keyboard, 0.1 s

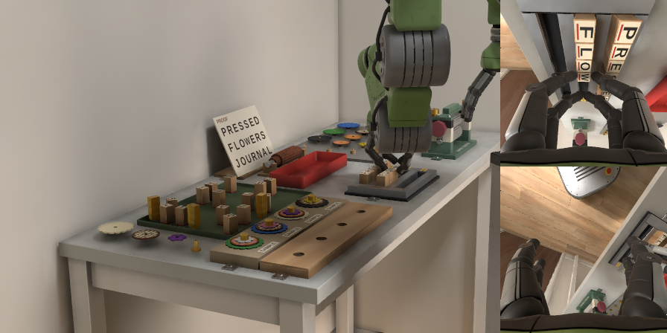R 515 321 1711, 0 100 0, -100 0 5, 126, tips 18 -74 147, 18 74 147, -18 74 147, -18 -74 147. L 310 446 1811, 18 94 29, -86 1 51, 20, tips 18 18 146, 18 -18 146, -18 -8 146, -18 8 146. Base. Camera 497, -1 24 97, 100 3 0

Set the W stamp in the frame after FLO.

L> r4 s1 z5 thumb 0 6 0 index 0 -6 0 middle 0 -8 0 ring 0 8 0
